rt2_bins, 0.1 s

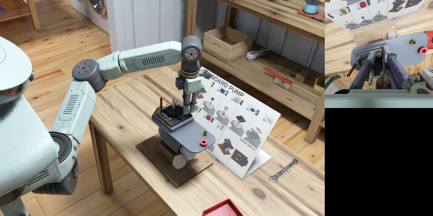R 758 32 261, 0 0 -100, -26 -96 0, 19. Base. Camera 112 -639 1008, 48 61 -63, 79 -61 0

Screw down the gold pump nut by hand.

0 128 128 128 128 128 168 198 128 128 128
